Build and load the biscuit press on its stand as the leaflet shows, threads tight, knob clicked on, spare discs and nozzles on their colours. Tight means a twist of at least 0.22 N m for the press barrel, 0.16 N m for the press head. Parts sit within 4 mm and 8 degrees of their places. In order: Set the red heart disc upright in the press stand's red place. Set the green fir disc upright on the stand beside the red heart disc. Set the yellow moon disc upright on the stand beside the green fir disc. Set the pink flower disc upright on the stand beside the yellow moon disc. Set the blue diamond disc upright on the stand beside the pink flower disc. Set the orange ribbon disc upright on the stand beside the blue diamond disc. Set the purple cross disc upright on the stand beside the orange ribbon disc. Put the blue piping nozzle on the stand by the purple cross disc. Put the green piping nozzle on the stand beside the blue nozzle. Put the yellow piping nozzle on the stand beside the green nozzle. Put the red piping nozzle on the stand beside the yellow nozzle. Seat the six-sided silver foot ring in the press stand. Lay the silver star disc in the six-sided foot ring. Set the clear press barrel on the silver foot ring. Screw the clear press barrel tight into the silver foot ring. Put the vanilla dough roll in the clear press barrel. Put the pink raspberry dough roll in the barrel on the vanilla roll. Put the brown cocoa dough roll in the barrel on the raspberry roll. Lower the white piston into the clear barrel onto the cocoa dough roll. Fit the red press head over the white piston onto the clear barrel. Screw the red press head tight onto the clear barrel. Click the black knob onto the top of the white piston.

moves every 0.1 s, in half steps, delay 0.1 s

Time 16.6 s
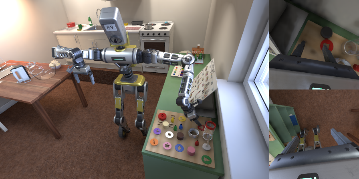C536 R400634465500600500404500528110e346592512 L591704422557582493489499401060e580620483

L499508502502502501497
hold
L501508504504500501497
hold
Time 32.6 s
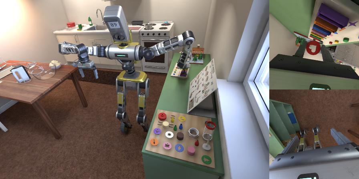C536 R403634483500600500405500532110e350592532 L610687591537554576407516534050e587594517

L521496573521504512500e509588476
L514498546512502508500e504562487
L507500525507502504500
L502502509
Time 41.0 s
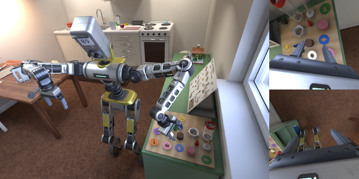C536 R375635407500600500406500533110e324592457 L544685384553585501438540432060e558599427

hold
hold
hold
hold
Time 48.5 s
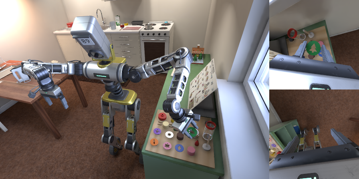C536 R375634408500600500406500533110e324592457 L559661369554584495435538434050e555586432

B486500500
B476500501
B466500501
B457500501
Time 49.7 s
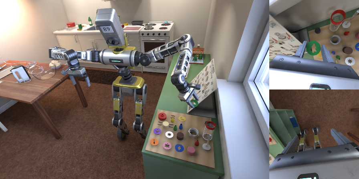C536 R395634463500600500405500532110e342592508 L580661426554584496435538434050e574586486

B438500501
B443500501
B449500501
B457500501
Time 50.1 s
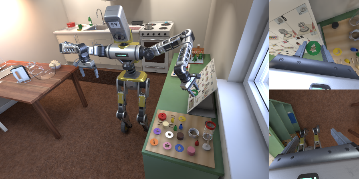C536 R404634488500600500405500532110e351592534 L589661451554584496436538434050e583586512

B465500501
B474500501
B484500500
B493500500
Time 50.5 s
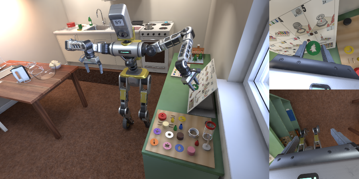C536 R408634500500600500405500532110e356592548 L593661464554584496436538433050e588586527

hold
hold
hold
hold
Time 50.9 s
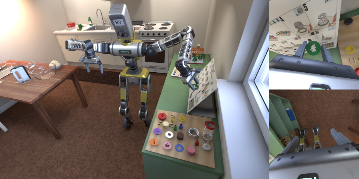C536 R409634501500600500405500532110e357592550 L593661465554584496436538433050e589586529

L502504515504504501500
L503508534510508501500
L506510558518512503500
L508516579524516503500
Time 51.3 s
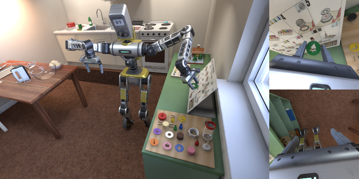C536 R409634502500600500405500532110e357592550 L594663470553585498433541438050e588585531

L510520595528520504500
L510520601530522505500
L510520601530522505500
L509520598530522505500
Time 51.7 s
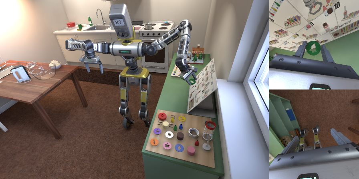C536 R409634502500600500405500532110e357592550 L596666488551586506425548456050e585577540

L511520599530520505500
L512520603529520506500
L513520606531518509500
L515518606531516509500
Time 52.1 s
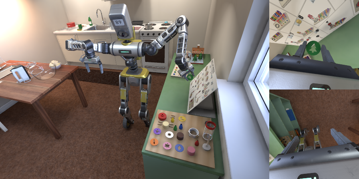C536 R409634502500600500405500532110e357592550 L599671513549585518417552483050e581570547

L515520606532514511500
L514520608532514511500
L517520607532514511500e493494504
L517518607532514511500e498498499
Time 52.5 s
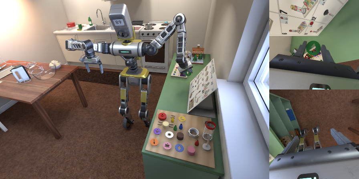C536 R409634502500600500405500532110e357592550 L602676536546583533412547504050e577566550

L517518607532514511500e503502490
L514518608532512511500e506504466
L514520608532510513500e507510433
L514518608533508516500e512524410
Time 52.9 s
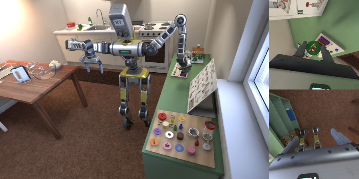C536 R409634502500600500405500532110e357592550 L606680559542577548409536523050e578566548

L516518609533506516500e523542421
L516518611533504516500
L514516608532504518500
L514516602531504515500e535572464
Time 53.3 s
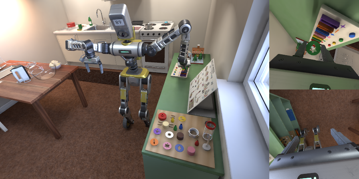C536 R409634502500600500405500532110e357592550 L609684583536568564407517534050e582575533

L512514589528504512500e531576463
L510512572522504511500e525570470
L507506546514502508500e515546484
L502504523e507524492
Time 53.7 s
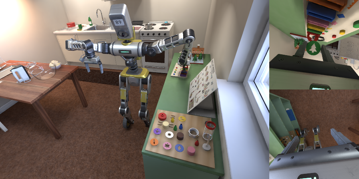C536 R409634502500600500405500532110e357592550 L612686601532559575408501538050e589590526

L500502508502500501500e502510499
hold
hold
hold
hold
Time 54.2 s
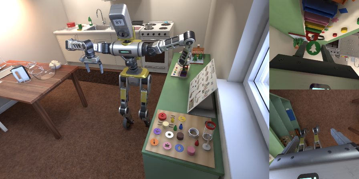C536 R409634502500600500405500532110e357592550 L612687603531558576408500538050e590593525

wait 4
L499500498
hold
hold
hold
L503504497
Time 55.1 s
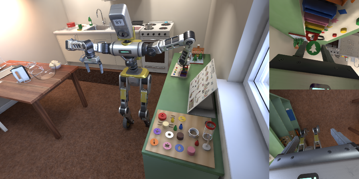C536 R409634502500600500405500532110e357592550 L612687603531558575408500538050e590593525

L506510493
L509518490502502499500
L512522489
L509524492
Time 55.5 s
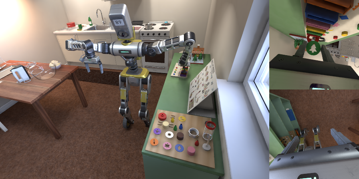C536 R409634502500600500405500532110e357592550 L613690601532557576408500539050e590595524

L506524495
L501524498
L501522498
L500520500
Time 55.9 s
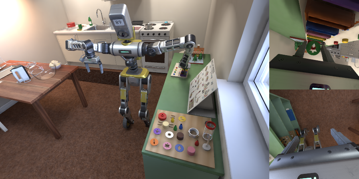C536 R409634502500600500405500532110e357592550 L614694600532557576408500539050e592599525

L500518500
L500514500
hold
L500502500
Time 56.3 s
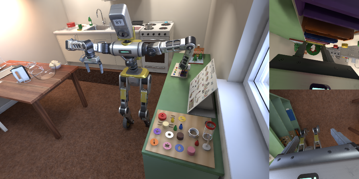C536 R409634502500600500405500532110e357592550 L614698600532557576408500539050e593603525

hold
hold
L500500500500500500510
hold
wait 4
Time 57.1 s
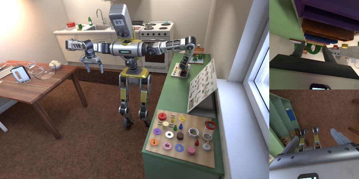C536 R409634502500600500405500532110e357592550 L614698600532557576408500539060e593603525

L500498500
L500492500
L498480499
L499460498
L498446493498500499500
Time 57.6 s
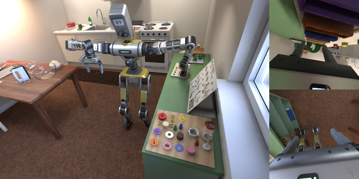C536 R409634502500600500405500532110e357592550 L614696600532557576408500539060e593601525

L493448473492500500500
L486462448486498498500
L479482421478496498500e464438481
L475500401473496499500e463444483
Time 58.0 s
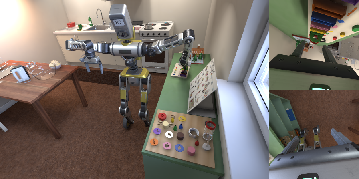C536 R409634502500600500405500532110e357592550 L612686594532561573408503539060e587588523

L471508392471494498500
L471510392470494497500
L471508392470496497500
L472510390470496497500
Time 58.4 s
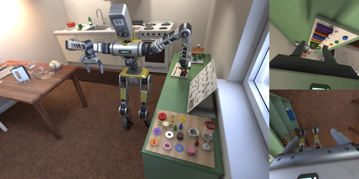C536 R409634502500600500405500532110e357592550 L606686572531574560407512534060e580577521

L470510389469496499500
L470508387467496499500
L470508387468496501500e491478524
L470508387468498503500e500486527
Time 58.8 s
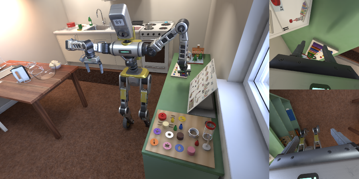C536 R409634502500600500405500532110e357592550 L601688551531584544406520528060e575570523

L472508390469500506500e508494531
L471506392471500506500e511502526
L470506389469500508500e512508516
L470506387469500508500
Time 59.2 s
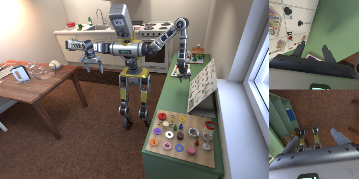C536 R409634502500600500405500532110e357593550 L593690524528594522405523521060e576568529

L468506387469500508500
L468504387469500506500
L470504389469502506500e517524490
L470504389471502508500e517528486
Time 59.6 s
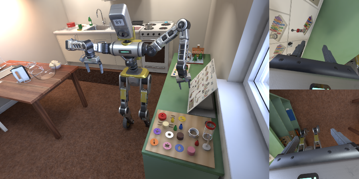C536 R409634502500600500405500532110e357592550 L587691502523597503404522517060e579572530

L470504389471502513500e520534487
L468504389471504514500
L466502386471504514500
L466502386473504515500
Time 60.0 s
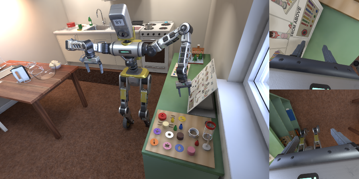C536 R409634502500600500405500532110e357592550 L580692475515597479402518513060e584579527

L466502388474504517500
L466502388472506517500
L467500391473506515500
L470500395475504516500
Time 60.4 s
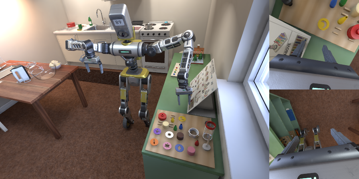C536 R409634502500600500405500532110e357592550 L573692454504593462401509513060e590593523

L474500411478504512500
L479500429481504509500
L486500454488502507500
L494500477
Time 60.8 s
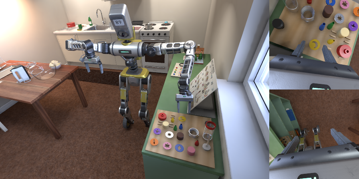C536 R409634502500600500405500532110e357592550 L566692432492584446401501516060e593612521

L498500491498500501500
hold
hold
hold
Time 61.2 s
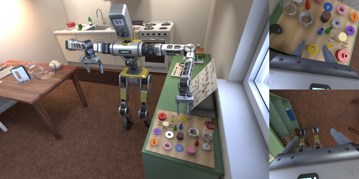C536 R409634502500600500405500532110e357592550 L565692428491582444401500516060e593616521

hold
L498508501
L498516501
L497528503
L494538505498500499500
